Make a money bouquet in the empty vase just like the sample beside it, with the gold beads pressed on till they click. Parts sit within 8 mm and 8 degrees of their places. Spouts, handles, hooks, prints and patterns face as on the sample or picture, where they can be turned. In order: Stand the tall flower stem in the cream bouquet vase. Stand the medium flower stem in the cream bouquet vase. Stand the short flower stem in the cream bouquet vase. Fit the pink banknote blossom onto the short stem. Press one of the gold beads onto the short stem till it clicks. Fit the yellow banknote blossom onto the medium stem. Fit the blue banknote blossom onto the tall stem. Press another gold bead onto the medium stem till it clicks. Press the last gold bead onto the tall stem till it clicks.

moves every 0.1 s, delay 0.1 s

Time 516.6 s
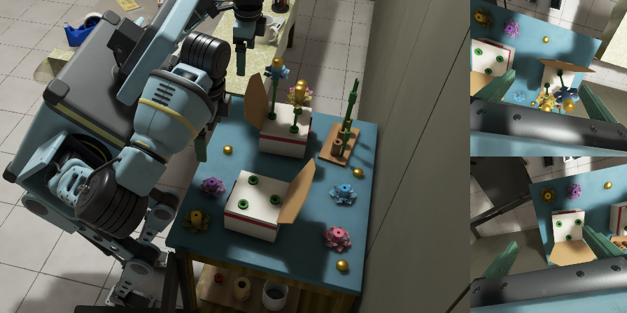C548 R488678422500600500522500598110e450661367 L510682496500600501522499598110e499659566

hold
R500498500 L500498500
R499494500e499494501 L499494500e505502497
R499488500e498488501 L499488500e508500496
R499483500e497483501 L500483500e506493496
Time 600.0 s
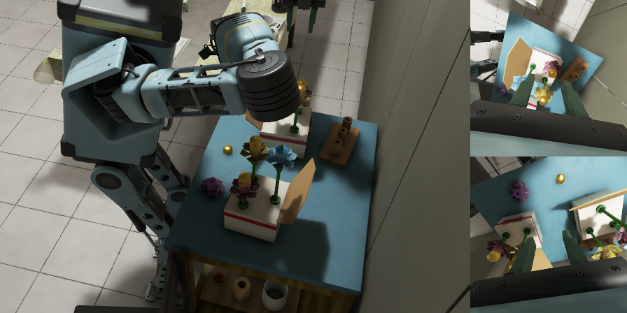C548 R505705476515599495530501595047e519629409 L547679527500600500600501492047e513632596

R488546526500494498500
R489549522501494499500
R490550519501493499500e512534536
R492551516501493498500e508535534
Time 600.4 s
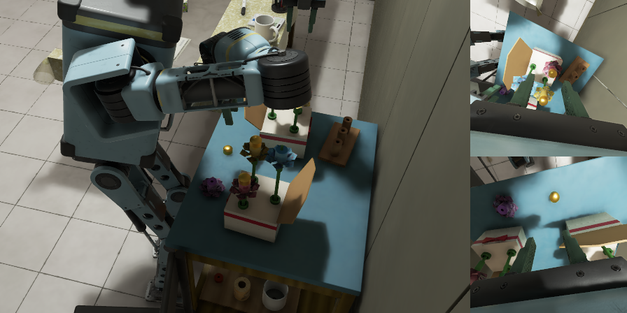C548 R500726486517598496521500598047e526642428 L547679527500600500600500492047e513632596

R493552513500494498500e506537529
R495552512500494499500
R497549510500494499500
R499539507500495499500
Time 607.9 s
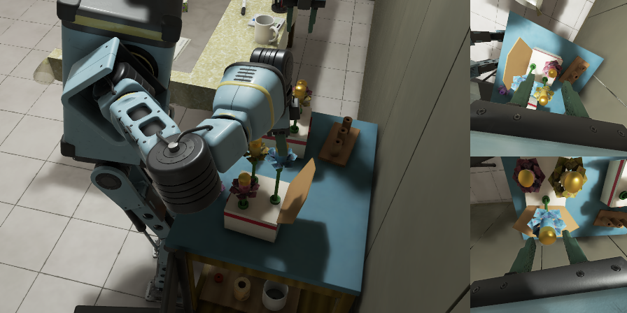C548 R529688429519598498509500600047e481635363 L547679527500600500600500492047e513632596

R478489468501500507500
R471495457500500508500
R468500453500500509500
R469502455501500509500
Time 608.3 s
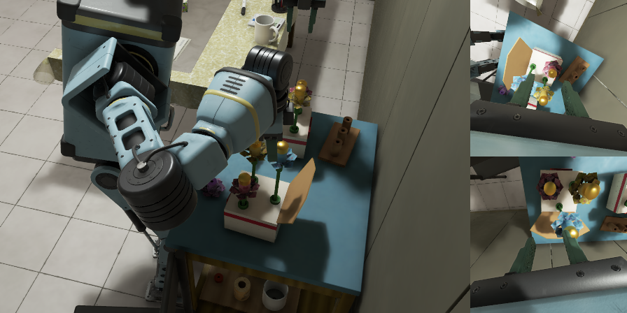C548 R519683414508600499509500600047e465645355 L547679527500600500600500492047e513632596

R476503464500501506500
R483503474500501504500
R491502486
hold
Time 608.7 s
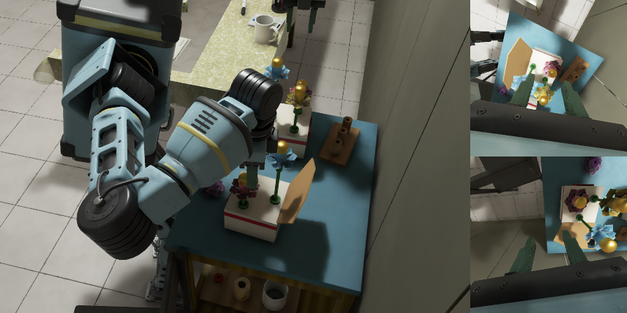C548 R510684400501600501509499600047e454653352 L547679527500600500600500492047e513632596

hold
hold
hold
hold
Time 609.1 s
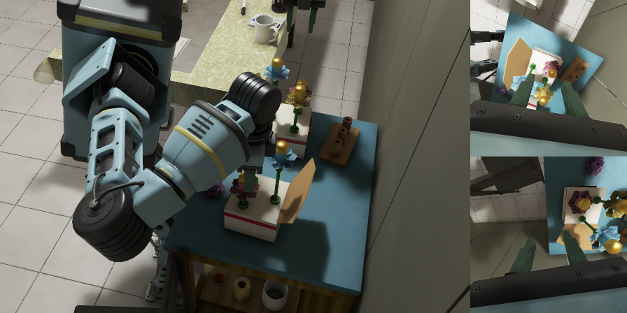C548 R509685400500600500509500600047e454653352 L547679527500600500600500492047e513632596

hold
hold
hold
hold
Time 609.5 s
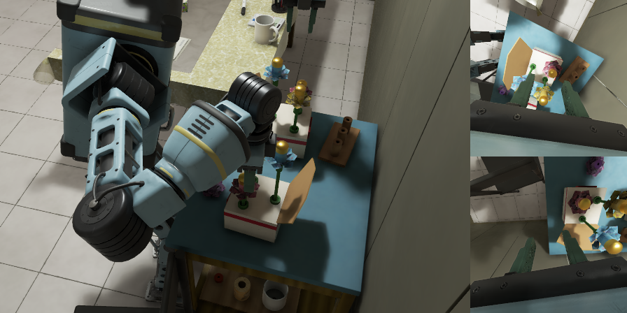C548 R509685400500600500509500600047e454653352 L547679527500600500600500492047e513632596

hold
hold
hold
hold
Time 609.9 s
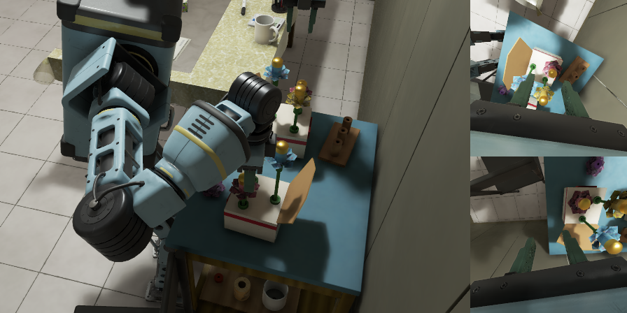C548 R509685400500600500509500600047e454653352 L547679527500600500600500492047e513632596

done
